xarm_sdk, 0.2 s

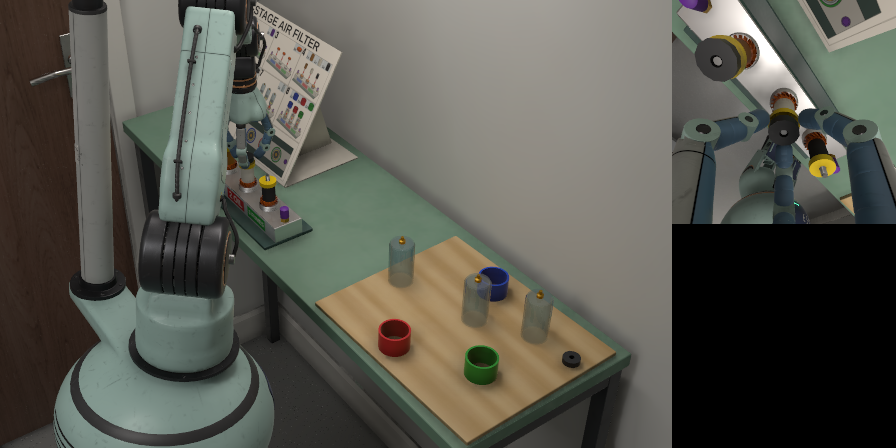R 301 410 967, -1 -1 -100, 39 -92 0, 32, tips 0 -24 146, 21 12 147, -21 12 146. Base. Camera -465 -1045 1991, 45 67 -59, 83 -56 -1
arm.set_servo_cartesian([300.6, 410.5, 967.5, 179.8, 0.4, 23.2])
arm.set_gripper_position(194)
arm.move_thumb(0.0, -24.1, 146.0)
arm.move_index(20.9, 12.1, 146.7)
arm.move_middle(-21.1, 12.3, 146.5)
base.move(0.0, 0.0, 0.0)

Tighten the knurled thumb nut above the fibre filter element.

arm.set_servo_cartesian([300.7, 410.4, 967.3, 180.0, 0.5, 51.7])
arm.set_gripper_position(199)
arm.move_thumb(0.0, -24.2, 145.9)
arm.move_index(21.2, 12.2, 146.7)
arm.move_middle(-21.2, 12.4, 146.4)
base.move(-0.1, 0.1, 0.0)
